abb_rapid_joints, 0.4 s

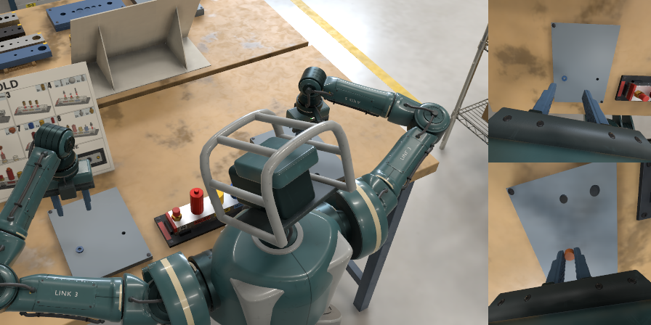R joints 125 69 -112 113 -75 95 42, 394 -326 59, 0 0 -100, 0 100 0, 18. L joints 122 66 -93 110 111 -109 35, 378 314 146, 1 0 -100, -19 -98 0, 50. Torso joints 255. Base. Camera -505 400 1138, 60 -36 -72, -48 -87 3
T_ROB_R: MoveAbsJ [124.5,69.2,-112.2,113.0,-75.2,94.9,42.2], vmax, fine, tool0;
T_ROB_R: g_MoveTo 17.9;
T_ROB_L: MoveAbsJ [122.2,66.4,-93.5,109.6,111.5,-109.5,35.4], vmax, fine, tool0;
T_ROB_L: g_MoveTo 50.5;
Set_torso [255.0];
Set_base [0.0,0.0,0.0];

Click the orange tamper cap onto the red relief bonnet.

T_ROB_R: MoveAbsJ [129.4,59.1,-107.9,114.2,-65.4,97.0,53.5], vmax, fine, tool0;
T_ROB_R: g_MoveTo 0.5;
T_ROB_L: MoveAbsJ [122.1,66.4,-93.5,109.7,111.4,-109.4,35.4], vmax, fine, tool0;
Set_torso [256.1];
Set_base [-0.2,-0.1,0.0];
